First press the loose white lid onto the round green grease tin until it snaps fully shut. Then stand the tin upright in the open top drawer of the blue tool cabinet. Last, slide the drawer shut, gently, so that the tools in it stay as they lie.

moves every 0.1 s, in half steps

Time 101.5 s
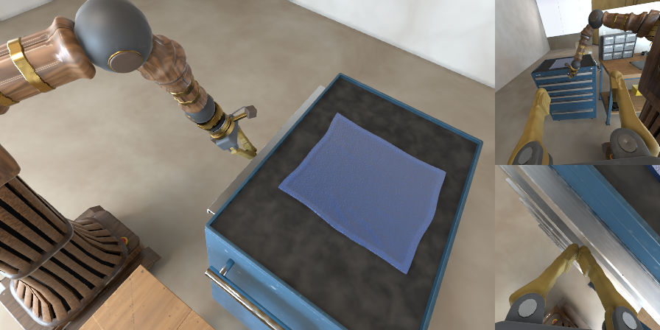C556 R518667372563577499498500400000e459559335 L378588437582507443444486418100e273539443

R508498485
hold
hold
hold
R486496502e490520536
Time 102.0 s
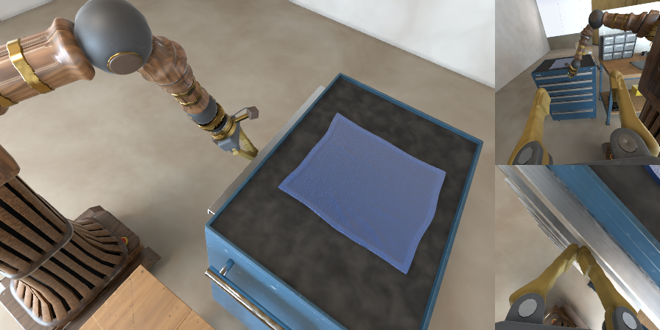C556 R519667372563578499498500400000e459559334 L378588437582507443444486418100e273539443

R463492517e482512547
R429476535e472490554
R399458546500500500540e465472554
R386436545500500500540e460456549
R385426535500500500540e457446539
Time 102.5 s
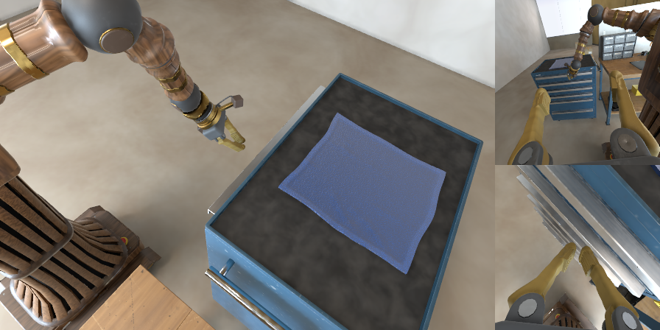C556 R507662378563577499498500400017e454553339 L378588437582507443444486418100e273539443

R403430524499500498540
R421442516499500498540
R450462508500500500540
R473480501500500500530
hold
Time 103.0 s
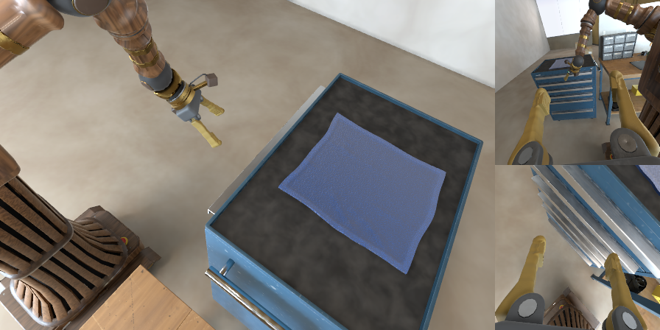C556 R493652382564577499499500400100e449543341 L378588437582507443444486418100e273539443

hold
hold
hold
hold
hold
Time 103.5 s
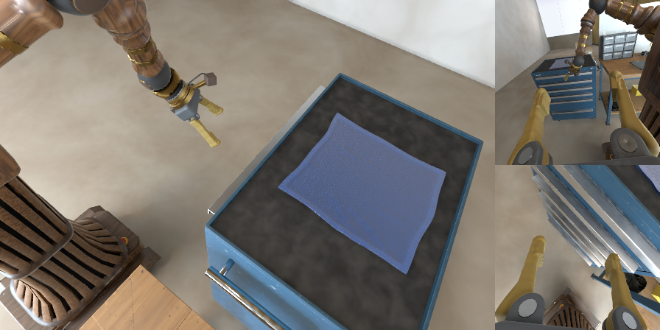C556 R493652382564577499499500400100e449543341 L378588437582507443444486418100e273539443

hold
hold
hold
hold
hold
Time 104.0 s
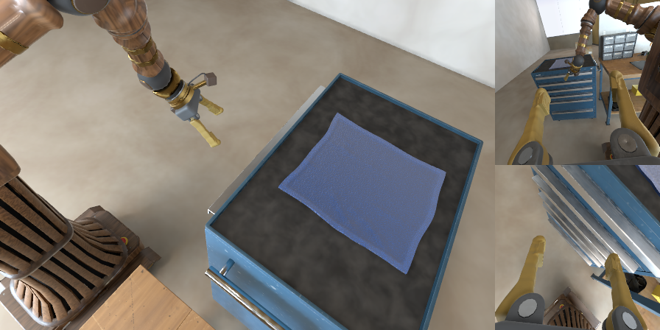C556 R493652382564577499499500400100e449543341 L378588437582507443444486418100e273539443

hold
hold
hold
hold
hold
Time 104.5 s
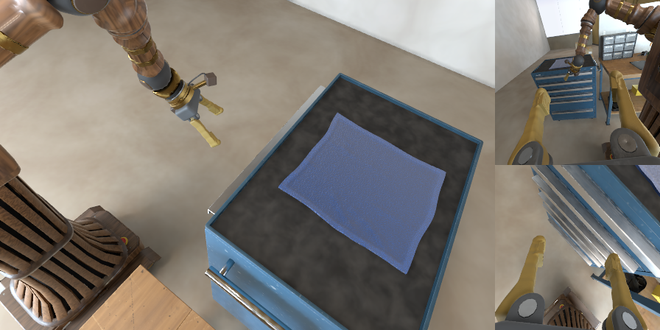C556 R493652382564577499499500400100e449543341 L378588437582507443444486418100e273539443

done
